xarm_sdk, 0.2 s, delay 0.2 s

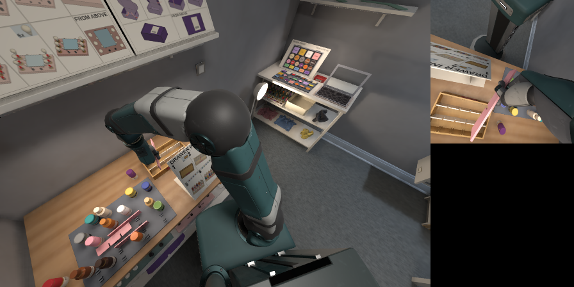R 419 340 322, 60 6 -80, -80 -8 -60, 0, tips 40 73 97, 20 42 117, 6 40 64. Base. Head -14 53. Camera 12 155 857, 59 -15 -80, -25 -97 0
arm.set_servo_cartesian([418.7, 340.0, 322.1, -143.1, -0.1, -84.4])
arm.set_gripper_position(0)
arm.move_thumb(39.7, 73.1, 97.1)
arm.move_index(20.0, 42.0, 116.9)
arm.move_middle(5.8, 40.0, 64.1)
base.move(0.0, 0.0, 0.0)
head.move(-14.3, 52.8)

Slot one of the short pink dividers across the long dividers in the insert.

arm.set_servo_cartesian([419.2, 339.2, 322.7, -143.0, -0.1, -84.4])
arm.move_thumb(36.3, 71.2, 99.4)
arm.move_index(20.3, 42.6, 117.1)
base.move(-0.3, 0.0, -0.1)
head.move(-14.1, 52.8)
